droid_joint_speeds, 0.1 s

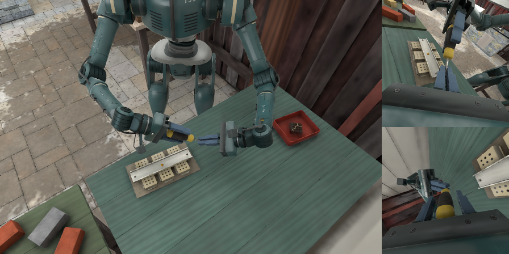R joints 51 17 -51 77 100 -62 -150, 509 67 153, -6 90 -44, 2 -44 -90, 52. L joints 36 29 -24 73 -76 87 -68, 505 133 122, -8 -92 -38, -98 1 18, 5. Torso joints 426. Base. Camera 964 131 837, -59 -5 -81, -8 100 0

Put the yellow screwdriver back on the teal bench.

[-0.01, 0.07, 0.03, 0.07, 0.02, -0.03, 0.02, 0.52, 0.00, 0.00, 0.00, 0.00, 0.00, 0.00, 0.00, 1.00, 0.000, 0.000, 0.000, 0.00]
